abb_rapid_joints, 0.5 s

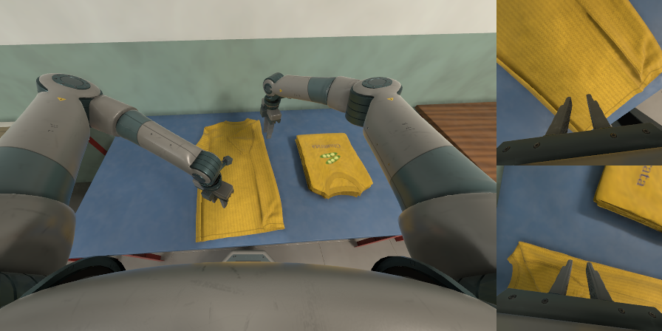R joints 83 14 -104 59 -88 73 -60, 740 -98 95, -1 1 -100, -96 -27 0, 34. L joints 87 27 -123 134 62 -68 86, 377 116 74, 1 0 -100, -45 -89 0, 37. Torso joints 799. Base. Head 0 56. Camera 128 1 712, 56 0 -83, 0 -100 0
T_ROB_R: MoveAbsJ [82.7,13.8,-103.6,59.4,-87.8,72.9,-59.7], vmax, fine, tool0;
T_ROB_R: g_MoveTo 34.1;
T_ROB_L: MoveAbsJ [86.6,27.2,-122.7,133.6,62.0,-68.3,86.0], vmax, fine, tool0;
T_ROB_L: g_MoveTo 36.8;
Set_torso [799.1];
Set_base [0.0,0.0,0.0];
Set_head [0.0,56.0];

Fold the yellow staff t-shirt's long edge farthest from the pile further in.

T_ROB_R: MoveAbsJ [82.7,13.9,-103.6,59.5,-87.9,72.8,-59.6], vmax, fine, tool0;
T_ROB_L: MoveAbsJ [86.6,27.2,-122.7,133.5,62.1,-68.3,85.9], vmax, fine, tool0;
Set_base [8.9,-57.9,17.4];
Set_head [0.2,56.0];
